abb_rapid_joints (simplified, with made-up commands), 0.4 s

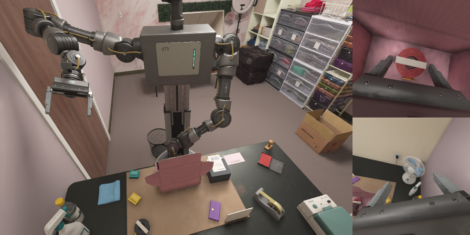R joints 5 111 0 144 -36 -30 -75, 478 -408 1351, 86 8 -50, 32 -84 43, 110. L joints 31 -1 -93 66 -4 -71 -75, 424 -31 773, 50 8 -86, 17 -99 0, 95. Torso joints 935. Base. Camera 961 -57 1709, -76 3 -65, 6 100 -2
T_ROB_R: MoveAbsJ [4.9,110.9,0.3,143.8,-35.8,-29.8,-75.2], v10, fine, tool0;
T_ROB_R: g_MoveTo 110.0;
T_ROB_L: MoveAbsJ [30.7,-0.9,-93.4,65.7,-3.8,-71.4,-74.5], v10, fine, tool0;
T_ROB_L: g_MoveTo 94.5;
Set_torso [934.7];
Set_base [0.0,0.0,0.0];

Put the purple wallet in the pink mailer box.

T_ROB_R: MoveAbsJ [4.8,111.0,0.4,143.9,-35.8,-29.9,-75.1], v10, fine, tool0;
T_ROB_L: MoveAbsJ [30.9,0.4,-92.1,70.2,-4.8,-74.5,-74.8], v50, fine, tool0;
